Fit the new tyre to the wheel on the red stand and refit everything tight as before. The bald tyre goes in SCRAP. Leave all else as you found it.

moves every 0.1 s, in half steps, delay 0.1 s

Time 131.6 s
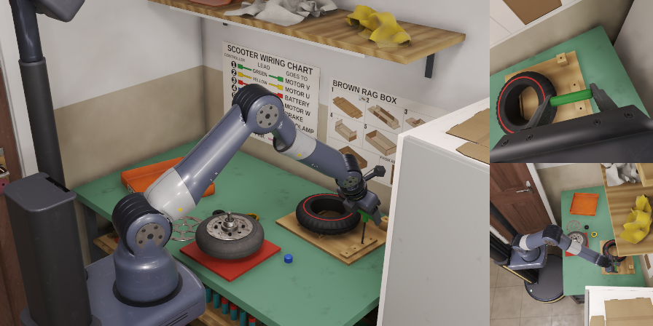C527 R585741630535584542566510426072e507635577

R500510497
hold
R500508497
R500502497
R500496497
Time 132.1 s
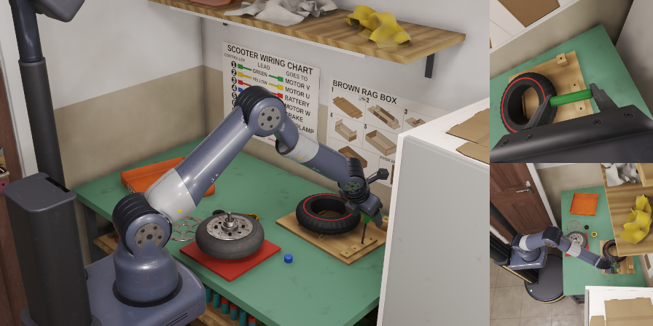C527 R586741629534583544566512426072e508635576

R500494497
R499494499
hold
hold
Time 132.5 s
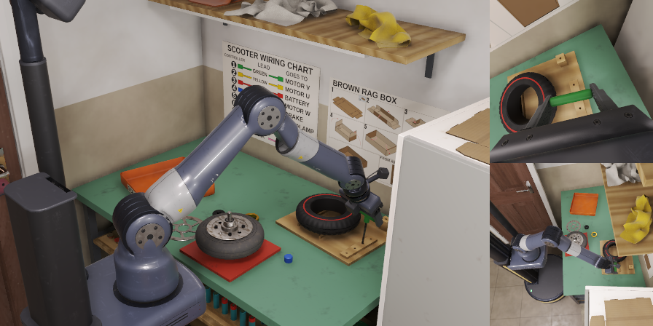C527 R586740629534584542566511426072e507635576

R497498508489500497500
R497500517479500493500
R498506516483500494500
R499510504
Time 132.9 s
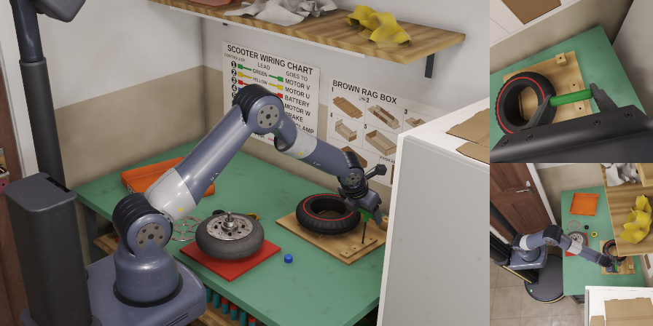C527 R585740631536586536566504425072e506635579

R499506499
hold
hold
R503504492510500504500
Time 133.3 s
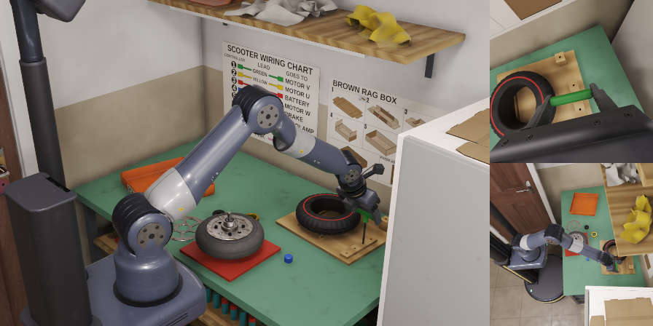C527 R585742632537587534566501425072e506636581

R506508486518500510500
R504504487514500509500
hold
R499502499
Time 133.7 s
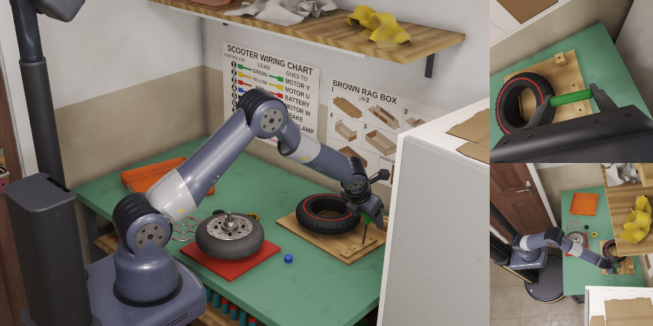C527 R587743630532585541566511426072e509637578

hold
R499502499500500500515
hold
R499498499
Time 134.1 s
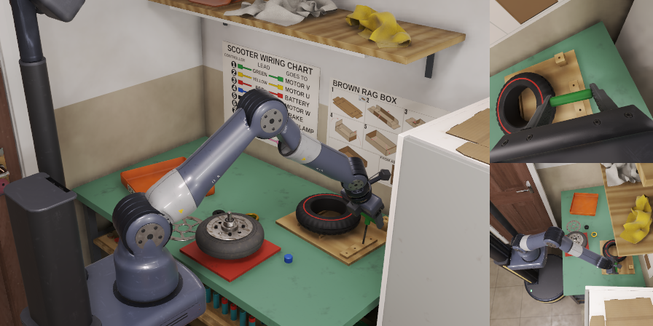C527 R587743630532585541566511426075e509637578

hold
hold
hold
R499480499
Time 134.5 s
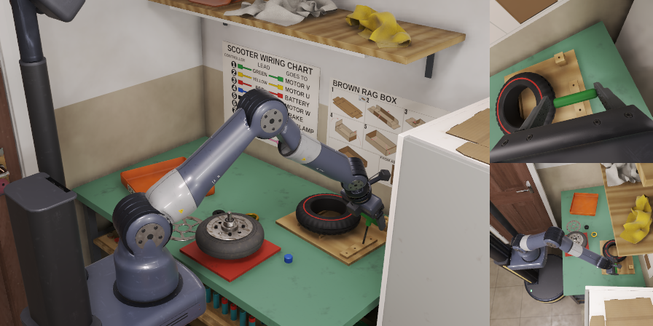C527 R587743630532585541566511425087e509637578

R499462499500502500500
R497446497501506504500
R497444497503514514500
R500456492505536531500
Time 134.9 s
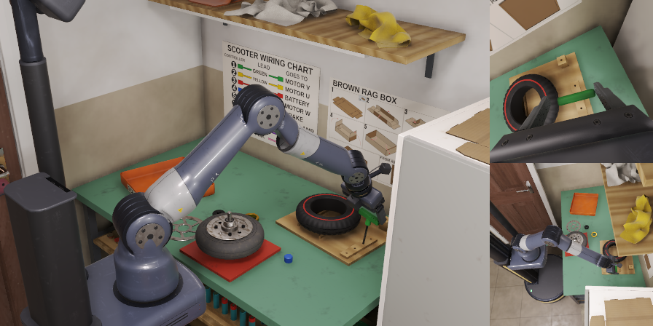C527 R586736630532585541564512424087e507634577

R500476489508558545500
R502488487506570552500
R500494486502576554500
R500498486499576551500
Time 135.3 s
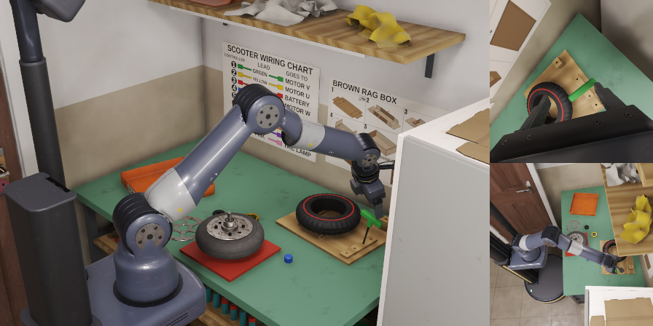C527 R587729628520592535524530408087e507635576

R500498486497576551500
R502500484494578548500
R502506484488578545500
R499514487487568538500
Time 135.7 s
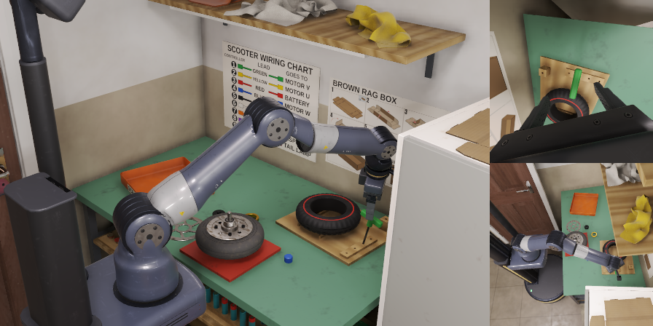C527 R587730625501597526459524412087e513644577

R499520490488554531500
R497512494494530517500
R499504499
R499498499500502500500
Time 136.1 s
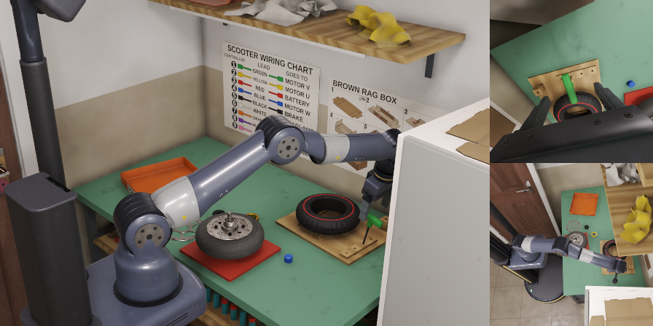C527 R587733623488597520425504434087e519654579

hold
hold
R500510506499494499460
R501522513497492500460
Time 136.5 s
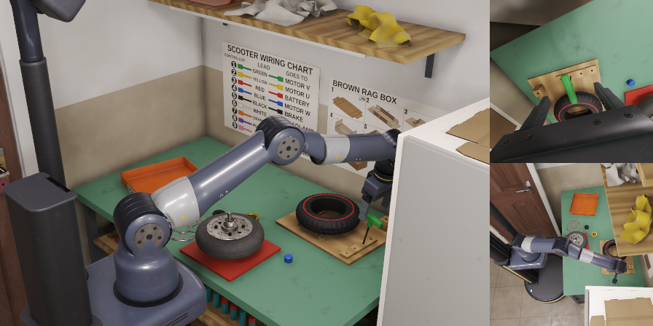C527 R588733623488597520425504434087e519654579

R497536514499494501460
R493542510499498501461
R493540507500500500500
R494532506
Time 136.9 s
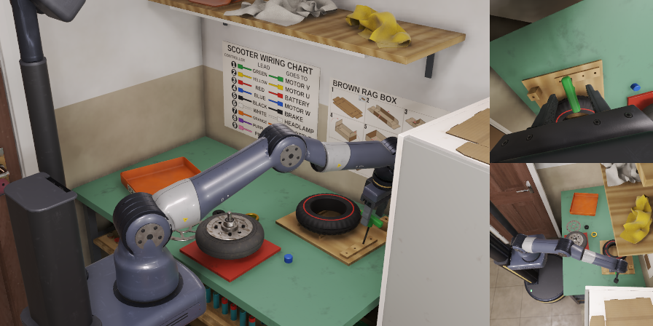C527 R587741626486597518427502432053e520661581

R494522503
R496514501
R499506501
hold
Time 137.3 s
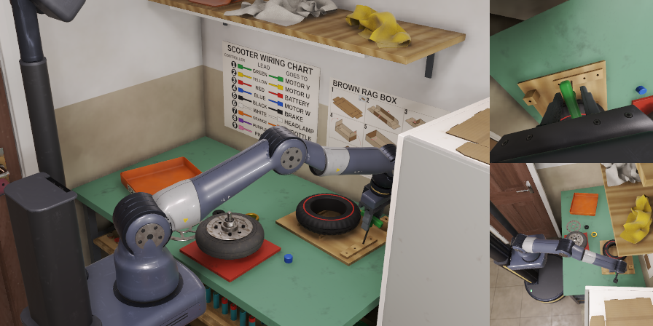C527 R586746627487597518427503432036e521662582

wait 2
R499496499500500500464
hold
R499498499
hold
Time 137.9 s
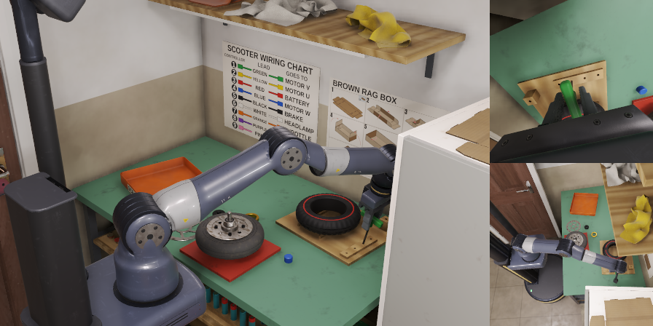C527 R586746627487597518427503432028e521663582

hold
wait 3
R499496499
R500490497
R500484494
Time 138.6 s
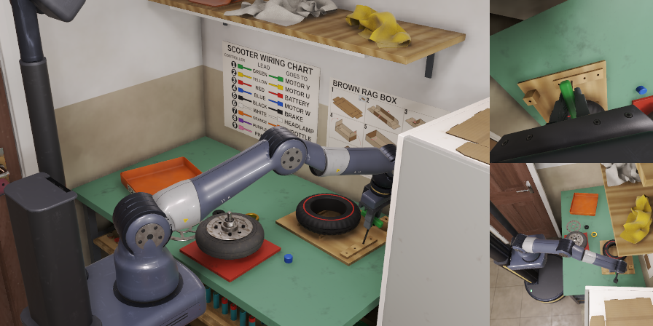C527 R586746627487597518427503432015e521663582

R499478499497500497500
R487472513479500484500
R478464527465500473500
R481462521473500478500
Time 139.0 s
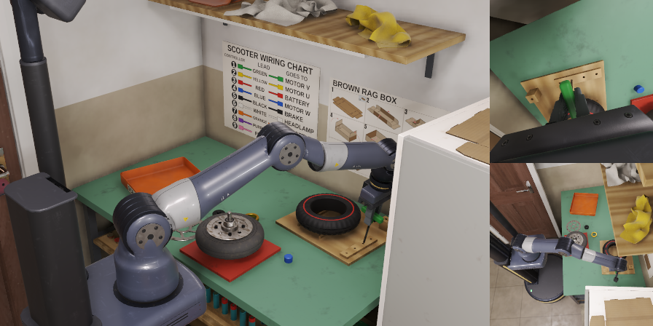C527 R585741629494599508427501431015e515655587

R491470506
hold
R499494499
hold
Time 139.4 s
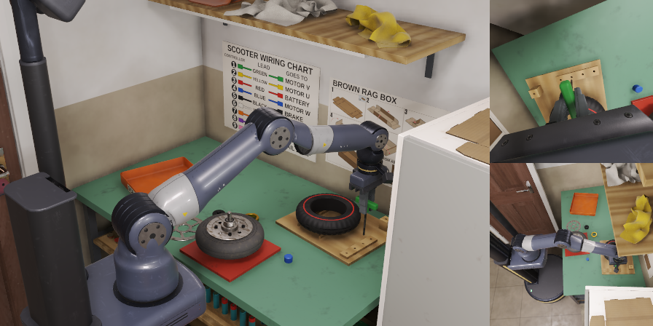C527 R584736630501600500427501431015e513653588

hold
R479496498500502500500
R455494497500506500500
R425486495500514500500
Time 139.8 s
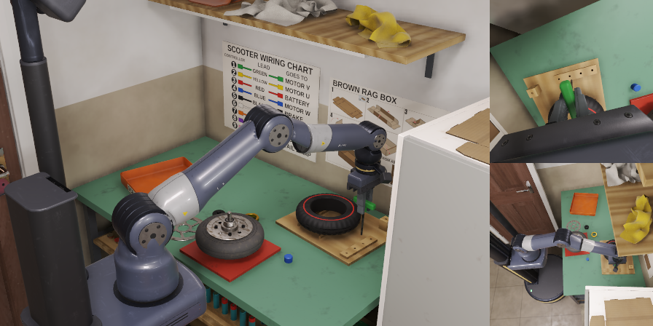C527 R581736631500600500426501432015e512651588

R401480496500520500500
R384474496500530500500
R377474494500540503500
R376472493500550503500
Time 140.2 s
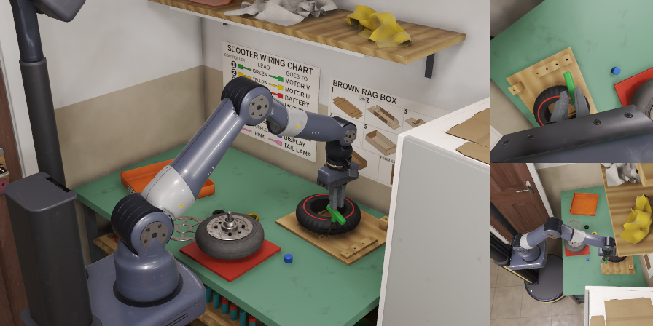C527 R559732630501600500415501447010e500633586

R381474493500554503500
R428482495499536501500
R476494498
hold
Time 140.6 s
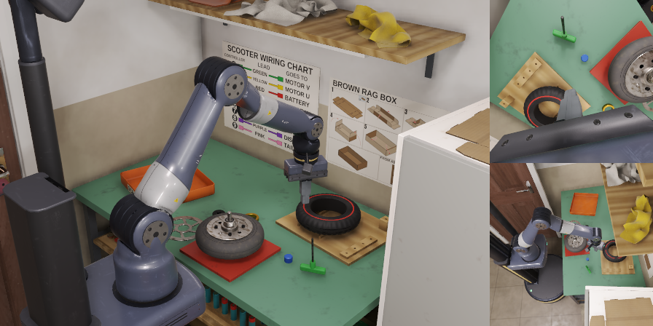C527 R540727629501600500403501475000e486620583

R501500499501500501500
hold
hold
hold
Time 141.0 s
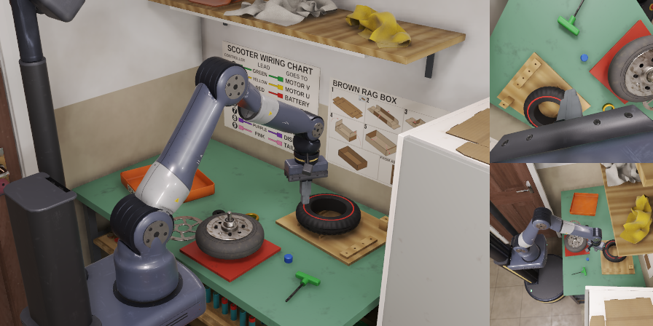C527 R540727629500600500403500475000e486620583

hold
hold
R499506479500490500540
R499514459500474500540
R501522441500446500540
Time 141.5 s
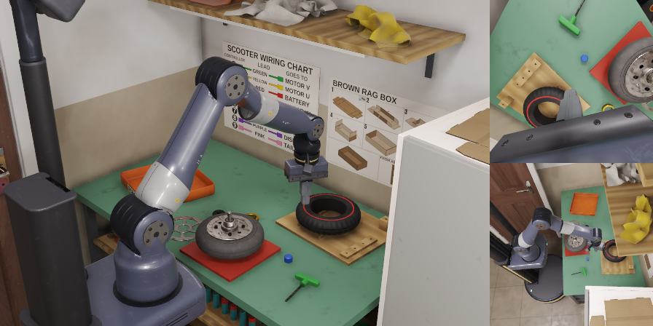C527 R540728627500600500404500472003e487620583

R501532429500418500540
R501534432500400500540
R501530438499390499540
R499528442499386499540
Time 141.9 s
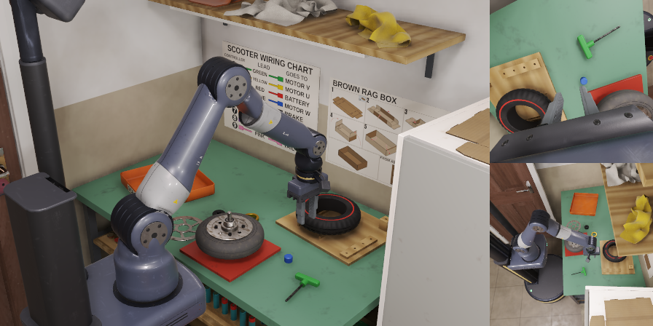C527 R540734614500600500433500426039e488618578

R499528442500388500540
R501532435500396500535
R501534429499408499500
R502526436499434499500
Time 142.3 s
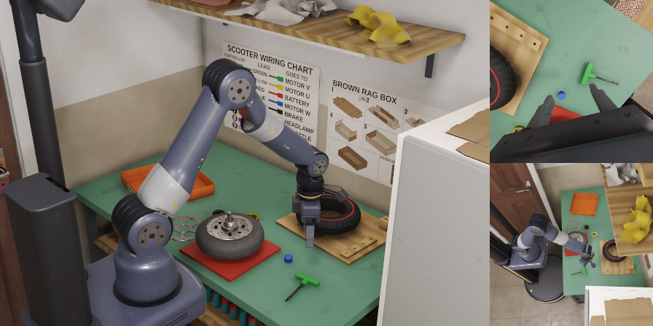C527 R541741601500600500509500400075e491618573

R501516452500462500500
R499508473500484500500
hold
hold
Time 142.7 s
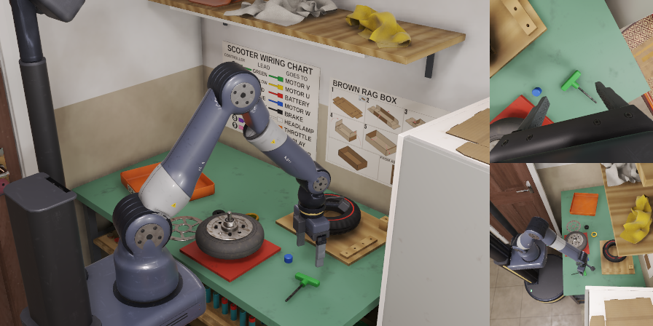C527 R541745591500600501541501409092e494619569

hold
R504508507491492506494
R507516516484484513500
R508520517477476520500
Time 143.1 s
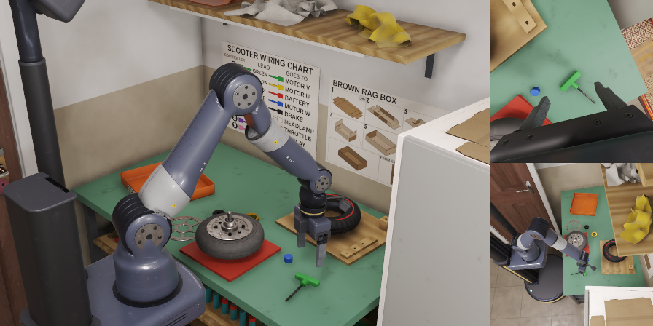C527 R541747592497600496545498411086e495620570

R506518511470470527500
R503516509469468531500
R501514507471468534500
R501514507471468536500
